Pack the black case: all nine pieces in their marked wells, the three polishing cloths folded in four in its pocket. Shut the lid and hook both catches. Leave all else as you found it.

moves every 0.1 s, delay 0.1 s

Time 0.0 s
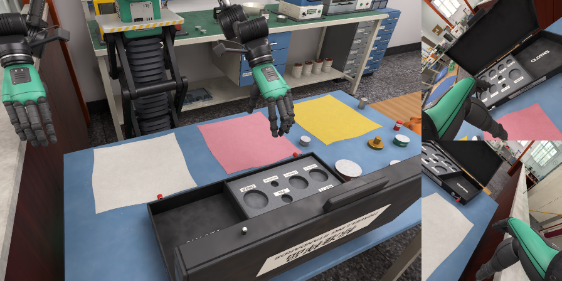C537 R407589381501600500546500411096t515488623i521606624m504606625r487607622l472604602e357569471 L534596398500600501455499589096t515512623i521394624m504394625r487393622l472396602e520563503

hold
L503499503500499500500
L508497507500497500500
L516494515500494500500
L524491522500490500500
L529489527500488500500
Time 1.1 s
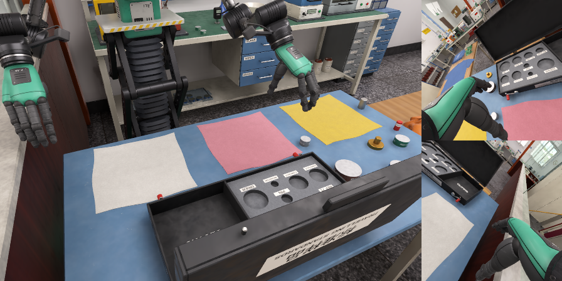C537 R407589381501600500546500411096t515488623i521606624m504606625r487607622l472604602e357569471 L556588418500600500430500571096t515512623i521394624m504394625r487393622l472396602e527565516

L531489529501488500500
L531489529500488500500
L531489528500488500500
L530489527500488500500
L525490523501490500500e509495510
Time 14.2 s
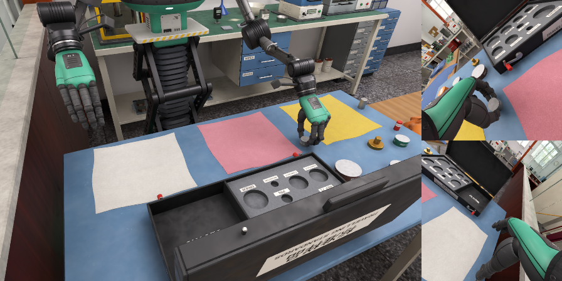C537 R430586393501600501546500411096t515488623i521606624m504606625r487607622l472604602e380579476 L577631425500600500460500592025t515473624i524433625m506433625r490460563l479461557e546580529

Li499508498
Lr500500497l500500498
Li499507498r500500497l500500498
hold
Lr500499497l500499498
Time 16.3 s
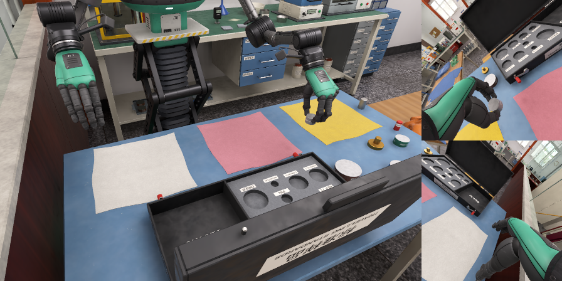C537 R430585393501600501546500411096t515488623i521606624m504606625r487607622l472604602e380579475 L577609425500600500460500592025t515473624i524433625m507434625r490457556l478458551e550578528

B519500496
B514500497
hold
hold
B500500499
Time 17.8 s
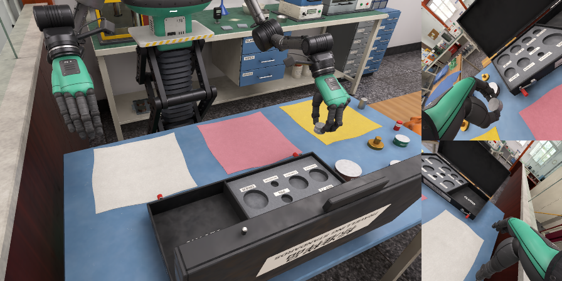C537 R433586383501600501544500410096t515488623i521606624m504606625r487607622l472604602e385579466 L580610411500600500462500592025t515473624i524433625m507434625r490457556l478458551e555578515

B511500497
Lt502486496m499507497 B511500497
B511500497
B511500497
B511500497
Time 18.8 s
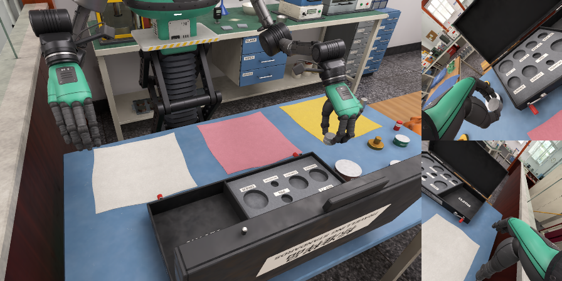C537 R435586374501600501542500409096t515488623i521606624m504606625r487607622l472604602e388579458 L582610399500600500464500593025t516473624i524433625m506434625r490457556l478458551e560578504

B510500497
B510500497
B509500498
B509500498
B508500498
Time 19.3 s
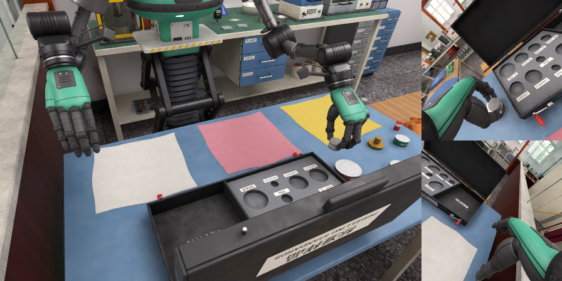C537 R436586369501600501541500409096t515488623i521606624m504606625r487607622l472604602e390579454 L584610394500600500465500594025t516473624i524433625m506434625r490457556l478458551e562578498

B507500498
B506500498
Lt500487497m500506498 B505500498
B505500499
B504500499
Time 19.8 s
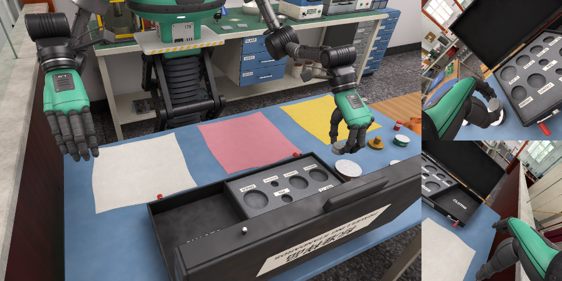C537 R437586366501600501541500409096t515488623i521606624m504606625r487607622l472604602e391579452 L585610390500600500465500594025t516473624i524433625m506434625r490457556l478458551e563578494

hold
B502500500
hold
hold
hold
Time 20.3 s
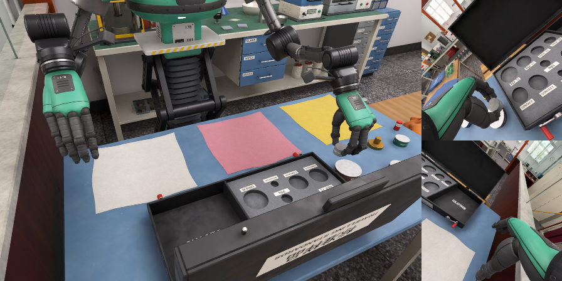C537 R437586365501600501540500409096t515488623i521606624m504606625r487607622l472604602e392579450 L585609388500600500465500594025t515474624i524433625m506434625r490457556l478458551e564578493

hold
hold
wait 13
R500501500 L500499500
R500504500e497502500 L500498500e501503499
R500508500e495505499 Le502507499
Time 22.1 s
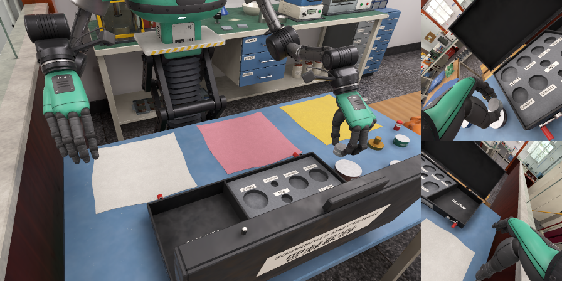C537 R437586365501600501540500409096t515488623i521606624m504606625r487607622l472604602e392579450 L585609388500600500465500594025t515474624i524433625m506434625r490457556l478458551e564578493

R500512500e494510498 Le503512498
R500514500e495513498 L500498500e504515497
R500517500e496516498 Le505517496
R500519500e496518498 Le506518495
R500519500e496518498 Le506518494
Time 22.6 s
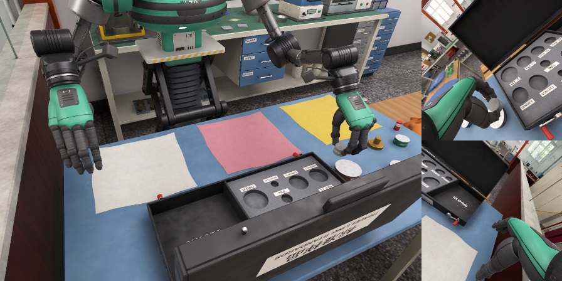C537 R437595365501600501540500409096t515488623i521606624m504606625r487607622l472604602e389587450 L585609388500600500465500594025t515474624i524433625m506434625r490457556l478458551e566586491

R500519501e496518498 Le506518494
R500517500e496516499 Le505516494
R500515500e496514499 L500500500e504514495
R500511500e496510498 Le504511496
R500508501e496507499
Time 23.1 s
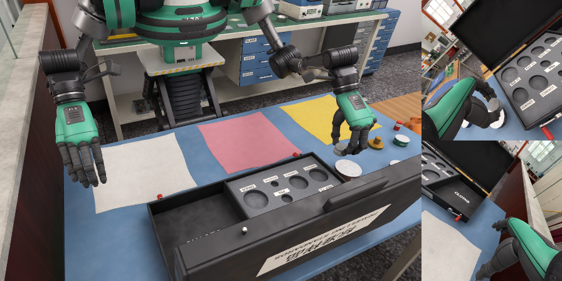C537 R437603365501600501540500409096t515488623i521606624m504606625r487607622l472604602e387593450 L585610388500600500465500594025t515474624i524433625m506434625r490457556l478458551e568592489

Re497502499 L500499501
hold
hold
hold
hold
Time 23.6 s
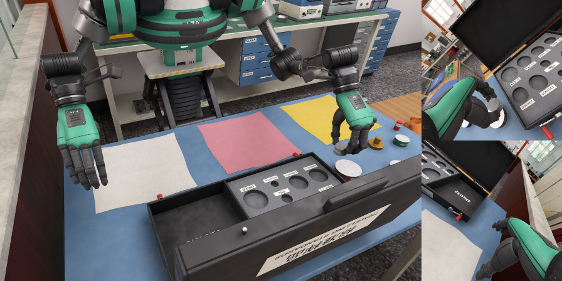C537 R437604365501600501540500409096t515488623i521606624m504606625r487607622l472604602e386595449 L585609388500600500465500594025t515474624i524433625m506434625r490457556l478458551e569595488

L496501495
L490501490
L481501482500501500500
L474501476
L469501471500502500500
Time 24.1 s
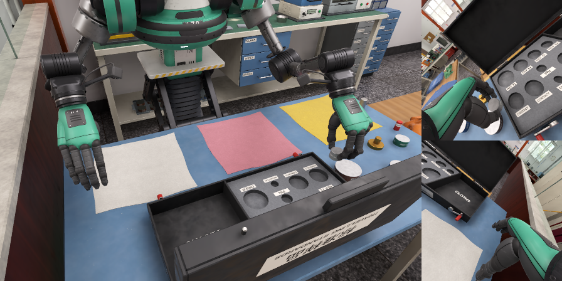C537 R437604365501600501540500409096t515488623i521606624m504606625r487607622l472604602e386595449 L578610382500600500466500594025t515474624i524433625m506434625r490457556l478458551e566594482

L468501469
L468501469499502500500
L468501470
L468502470500501500500e491489476
L468501470500502500500e499483476
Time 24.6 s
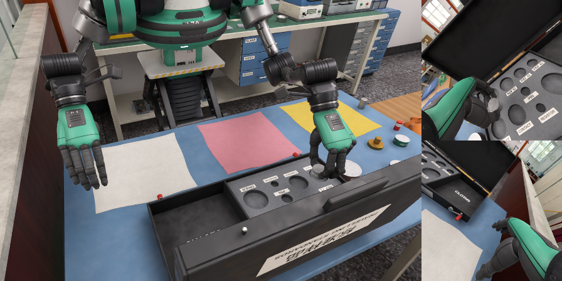C537 R437604365501600501540500409096t515488623i521606624m504606625r487607622l472604602e386595449 L563611368500600500468500595025t515474624i524433625m506434625r490457556l478458551e560592471

L468501470e502480476
L468502470499502500500e498479475
L468502470e489482474
L469501470e481484474
L468501471500501501500
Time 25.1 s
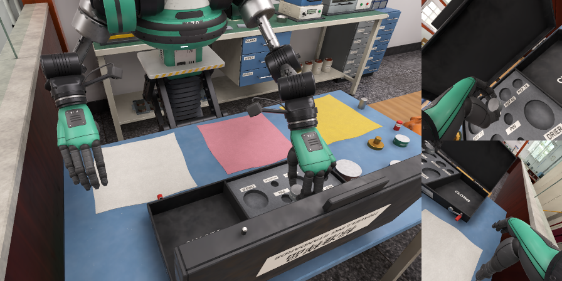C537 R437604365501600501540500409096t515488623i521606624m504606625r487607622l472604602e386595449 L547612352500600500471500596025t515474624i524433625m506434625r490457556l478458551e557582458

L470501473500502500500
L477501480499502500500e484484482
L485500487e494486489
L494499494e499491495
Le500497498
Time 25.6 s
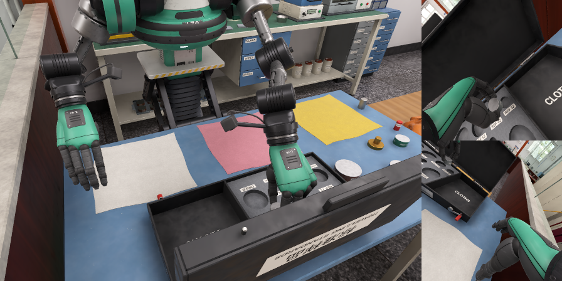C537 R437604365501600501540500409096t515488623i521606624m504606625r487607622l472604602e386595449 L535613341500600500473500596025t515474624i524433625m506434625r490457556l478458551e548574447

hold
L500500500
L500500500
L500502499
L499504498e501497498
L498506497e501495497
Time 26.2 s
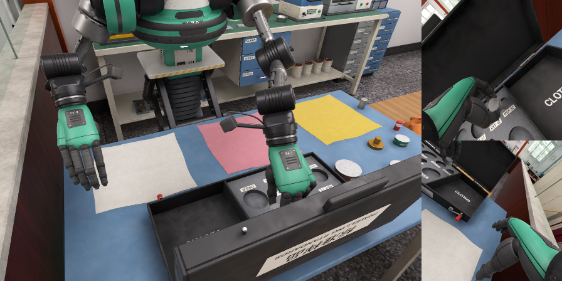C537 R437604365501600501540500409096t515488623i521606624m504606625r487607622l472604602e386595449 L535613341500600500473500596025t515474624i524433625m506434625r490457556l478458551e548573447

L498507496e500494496
L498508496e498494496
L498508496e498495496
L498507496e497495496
L498508497e497496496
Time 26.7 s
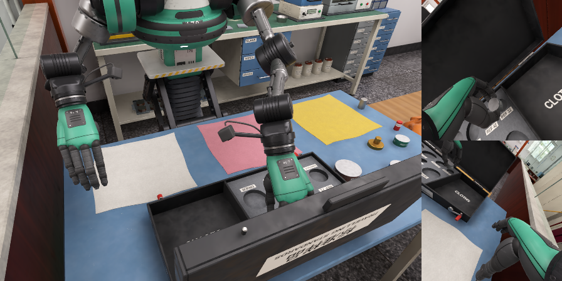C537 R437604365501600501540500409096t515488623i521606624m504606625r487607622l472604602e386595449 L534617338500600500473500596025t515474624i524433625m506434625r490457556l478458551e547570445

L499506497e499496497
L500505499e501497498
L501503500
hold
L500500501
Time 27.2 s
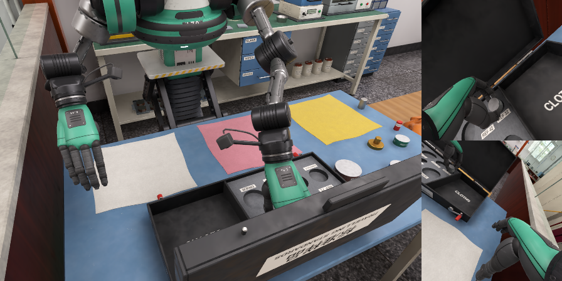C537 R437604365501600501540500409096t515488623i521606624m504606625r487607622l472604602e386595449 L534621337500600500473500596025t515474624i524433625m506434625r490457556l478458551e547569444

hold
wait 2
L500500500
L500501500
L500503500e502498499
L500504501e503497499
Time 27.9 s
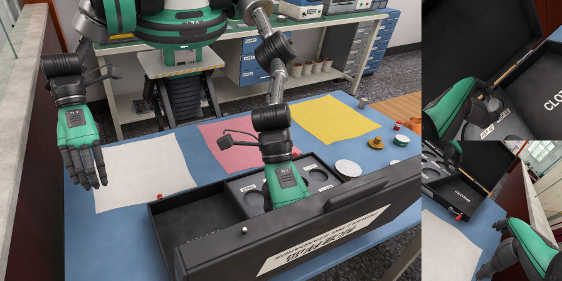C537 R437604365501600501540500409096t515488623i521606624m504606625r487607622l472604602e386595449 L534621337500600500473500596025t515474624i524433625m506434625r490457556l478458551e547569444

L501504501e503497499
L500503500e501497499
L500504500e501497499
L499503500t500487497i499508498m501506498e501498499
L500502500e501498499
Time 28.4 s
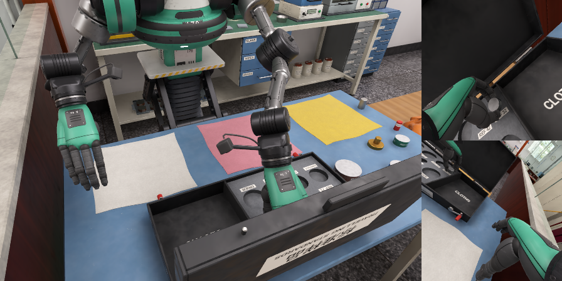C537 R437604365501600501540500409096t515488623i521606624m504606625r487607622l472604602e386595449 L534624337500600500473500596025t515474624i524433625m506434625r490457556l478458551e548567444

hold
hold
L500499500
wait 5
Lt501493499i499504499m500503499
Lt501500500i500500501m500501500
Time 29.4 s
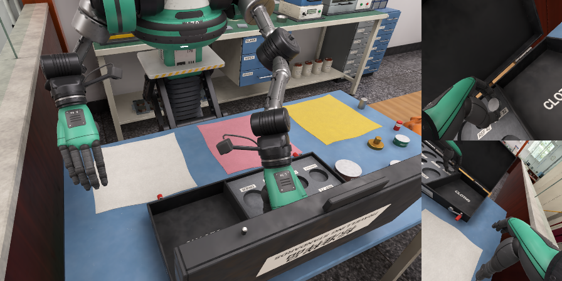C537 R437604365501600501540500409096t515488623i521606624m504606625r487607622l472604602e386595449 L534624337500600500473500596025t515474624i524434625m507434625r490457556l478458551e548567443

Lt500501500i500499500m500499500
L500499501t500501500i500498500m500498500
Lt500502500i500498500m500497500
L500498500t500499500i500501500m500501500
L500494500t500504500i500496500m500495500r500501501l500500501
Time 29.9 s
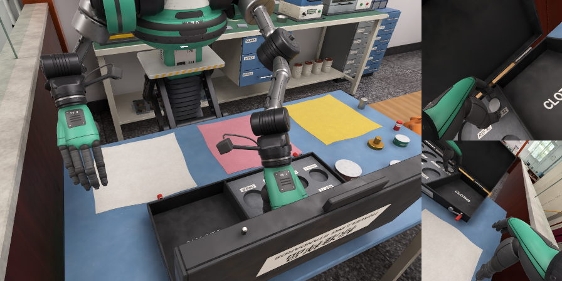C537 R437604365501600501540500409096t515488623i521606624m504606625r487607622l472604602e386595449 L534624338500600500473500596030t515476625i524431626m507431625r490457556l478458551e548567443

L500489500t500502500i500498500m500498500r500502504
L501483502t500507500i500492500m500492500r500501503l501502505
L502480503t500501500i500498500m499499500r500502507l501502505
L503477506t500505500i500494500m499494500r500501505l500501503
L504478509t500506500i500494500m500494500r500500504l500500502
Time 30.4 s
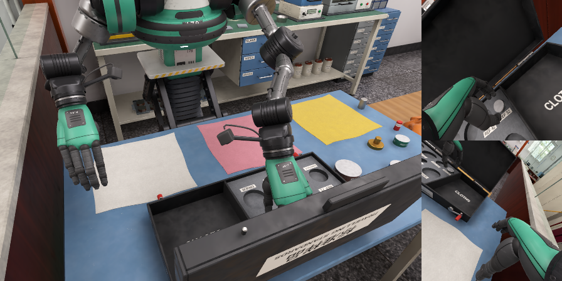C537 R437604365501600501540500409096t515488623i521606624m504606625r487607622l472604602e386595449 L534617338500600500473500596040t515481625i524426626m507426625r490459560l479460555e551566444

L503485507m500494500r500500502l500500502
Lr500500502
Ll500500502
Lr500500501
L501500501r500500501l501500501
